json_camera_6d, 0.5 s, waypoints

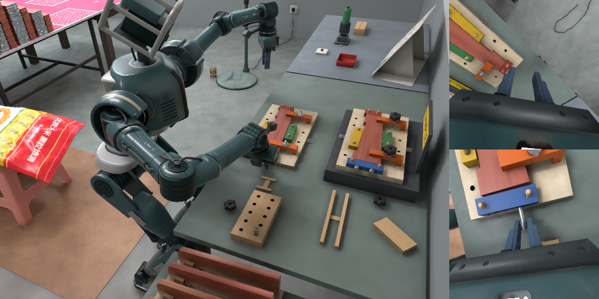R 134 50 1256, 23 44 87, 91 23 -35, 14. L 166 -346 1475, 3 80 60, -11 -60 80, 34. Base. Camera 1605, -3 -80 -60
{"right": {"position": [0.134, 0.050, 1.256], "rotation": [0.358, -0.866, 0.349, 0.906, 0.232, -0.354], "gripper": 0.014}, "left": {"position": [0.166, -0.346, 1.475], "rotation": [-0.994, 0.091, -0.066, -0.108, -0.595, 0.796], "gripper": 0.034}, "base": [0.000, 0.000, 0.000]}

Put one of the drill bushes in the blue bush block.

{"right": {"position": [0.138, 0.045, 1.262], "rotation": [0.357, -0.867, 0.348, 0.906, 0.232, -0.353], "gripper": 0.000}, "left": {"position": [0.166, -0.345, 1.474], "rotation": [-0.994, 0.088, -0.062, -0.102, -0.595, 0.797], "gripper": 0.034}, "base": [0.000, 0.000, -0.001]}
